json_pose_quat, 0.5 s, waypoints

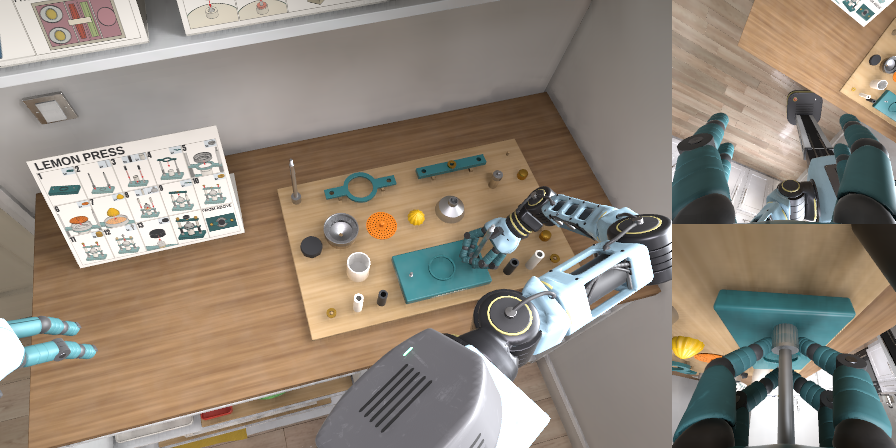R 229 -491 927, 26 59 -77, -91 41 0, 19, tips 19 -16 130, 19 19 131, -19 4 128, -19 -6 128. L 412 261 1467, 0 0 -100, 0 -100 0, 112, tips 19 66 131, 19 -66 131, -19 -66 131, -19 66 131. Base. Camera 98 81 2047, 33 -32 -89, -69 -72 0
{"right": {"position": [0.229, -0.491, 0.927], "rotation": [0.288, -0.511, 0.788, 0.186], "gripper": 0.019, "thumb": [0.019, -0.016, 0.130], "index": [0.019, 0.019, 0.131], "middle": [-0.019, 0.004, 0.128], "ring": [-0.019, -0.006, 0.128]}, "left": {"position": [0.412, 0.261, 1.467], "rotation": [0.000, -1.000, 0.000, 0.001], "gripper": 0.112, "thumb": [0.019, 0.066, 0.131], "index": [0.019, -0.066, 0.131], "middle": [-0.019, -0.066, 0.131], "ring": [-0.019, 0.066, 0.131]}, "base": [0.000, 0.000, 0.000]}

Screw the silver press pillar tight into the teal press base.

{"right": {"position": [0.226, -0.493, 0.927], "rotation": [0.280, -0.535, 0.774, 0.192], "gripper": 0.045, "thumb": [0.019, -0.030, 0.131], "index": [0.019, 0.029, 0.131], "middle": [-0.019, 0.025, 0.131], "ring": [-0.019, -0.025, 0.131]}, "left": {"position": [0.411, 0.260, 1.467]}}
